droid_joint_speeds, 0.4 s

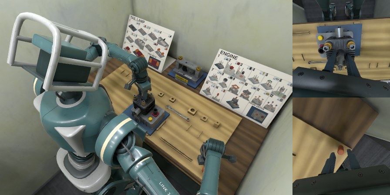R joints 110 105 -127 122 -104 78 66, 275 -454 67, 0 0 -100, -72 -69 0, 35. L joints 89 13 -84 109 -89 96 -101, 347 -18 196, 0 1 -100, 29 96 1, 30. Torso joints 361. Base. Camera -92 -494 947, 45 46 -77, 66 -75 -7

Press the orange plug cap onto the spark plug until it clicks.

[-0.40, -0.13, 0.13, -0.07, -0.02, -0.30, 0.06, 0.69, 0.13, 0.00, 0.06, -0.02, 0.15, 0.04, -0.01, 0.73, -0.002, 0.000, 0.000, 0.000]
